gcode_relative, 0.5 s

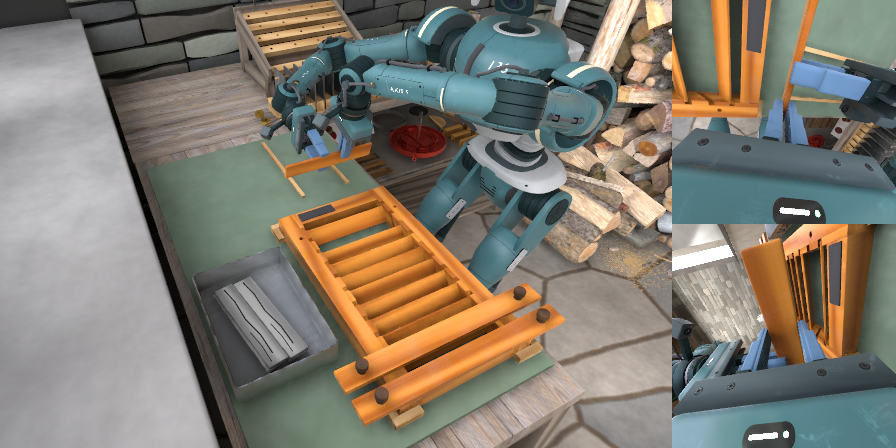R 505 -40 966, -1 95 -30, 0 -30 -95, 39. L 455 -26 981, -1 -29 -96, 0 -96 29, 6. Base. Camera 883 771 1544, -34 -67 -66, -89 46 0

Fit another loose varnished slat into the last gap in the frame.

T1 G91 G1 X0.3 Y-0.8 Z0.0 A0.0 B0.0 C0.0 S60.9
T2 G91 G1 X0.0 Y0.0 Z0.0 A0.2 B-0.1 C0.0 S0.0
